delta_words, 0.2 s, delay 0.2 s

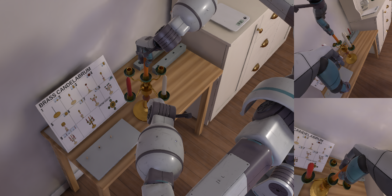R -14 1112 1060, -2 100 1, -55 -2 84, 7, tips 22 43 153, 31 70 155, 6 71 154. L 37 1165 768, 0 100 0, 23 0 -97, 65, tips 22 -15 153, 30 -100 155, 5 -100 155. Base. Camera 1485, 0 79 61, 100 1 0

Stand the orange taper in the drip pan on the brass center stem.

R down 13 tipaway 0 close 7t503515495i499489496m500496498 L left 1 close 1t500500500i500500500 B500500500
